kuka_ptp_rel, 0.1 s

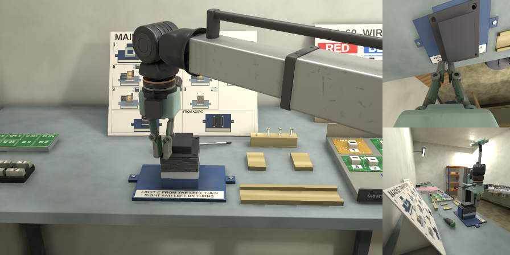R joints 38 92 166 166 0 -92 64, 677 -483 104, 0 0 -100, -98 21 0, 8. Torso joints 608. Base. Camera 566 285 505, 6 -91 -41, -100 -6 -2

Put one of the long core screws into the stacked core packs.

PTP_REL {A1 -0.01, A2 -0.01, A3 1.3, A4 1.3, A5 -0.04, A6 -0.05, A7 12.98}
GRIP(0.3)
